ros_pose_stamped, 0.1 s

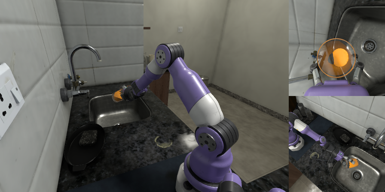R 442 -296 112, 70 -60 -38, -48 0 -88, 62. Camera 39 317 442, 38 -82 -43, -91 -42 0
pose: {position: {x: 0.4415, y: -0.2957, z: 0.1122}, orientation: {x: -0.461, y: 0.693, z: -0.535, w: 0.149}}
gripper: {position: 0.0620}

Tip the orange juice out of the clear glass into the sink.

pose: {position: {x: 0.4504, y: -0.2982, z: 0.1092}, orientation: {x: -0.374, y: 0.717, z: -0.539, w: 0.235}}
gripper: {position: 0.0518}
